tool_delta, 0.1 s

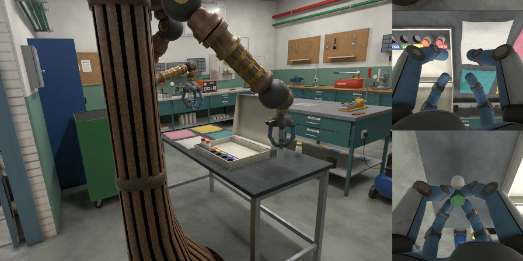R 452 432 1238, 1 100 0, 28 -1 96, 25, tips 0 -22 178, 22 0 179, 0 22 179, -22 0 179. L -37 261 1679, 0 100 0, -96 0 28, 56, tips 0 37 179, 38 0 179, 0 -38 179, -38 0 179. Base. Camera 590, -1 26 97, 100 5 0

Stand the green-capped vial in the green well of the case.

R535510480501500500485t500511494i483500491m500483491r517500491 L500500500500500500501t500501500i501500500m500501500r499500500
